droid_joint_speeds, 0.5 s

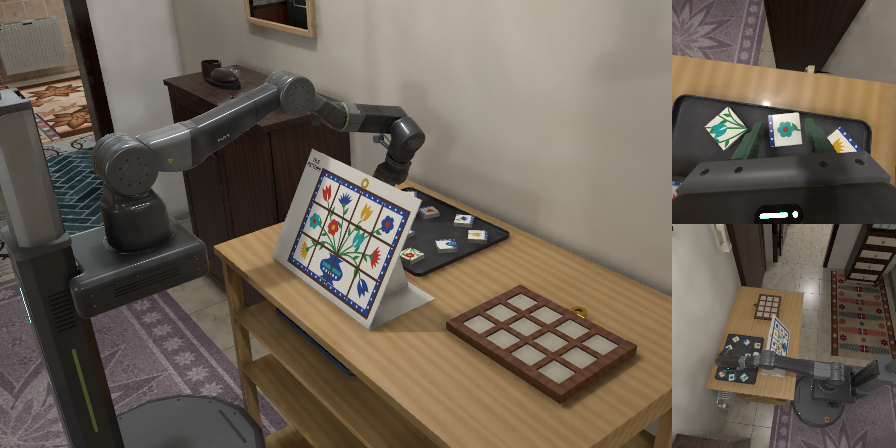R joints 1 87 18 27 82 70, 794 25 42, -9 45 -89, 98 22 1, 59. Torso joints 517. Base. Camera -322 -1404 854, 49 75 -45, 82 -58 -6

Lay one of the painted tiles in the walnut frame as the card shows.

[0.00, 0.05, -0.03, 0.00, -0.01, -0.01, 0.46, 0.000, 0.000, 0.000, 0.000]
